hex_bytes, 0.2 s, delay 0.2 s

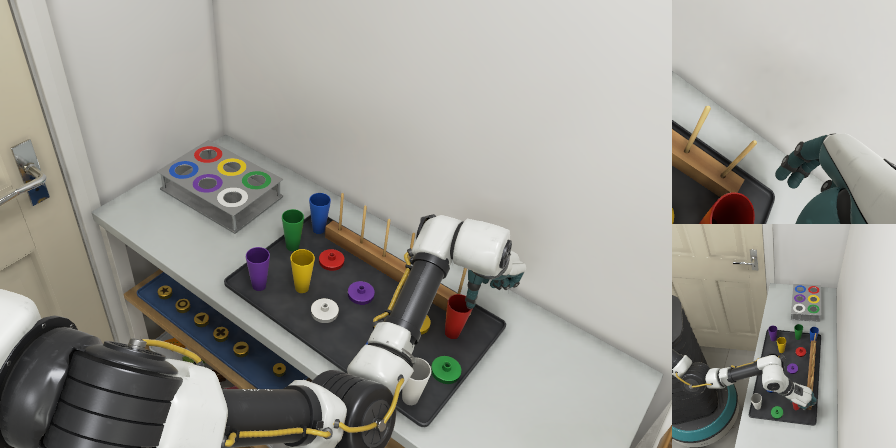R 303 828 743, 0 100 0, 63 0 78, 55, tips 15 12 124, 24 81 125, 6 82 125, -10 40 66, -21 39 60. Base. Camera 1815, 3 67 74, 100 -5 0

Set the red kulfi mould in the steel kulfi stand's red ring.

85C7C68018008008006D9800800800800800800800800800800800800800800800800800800
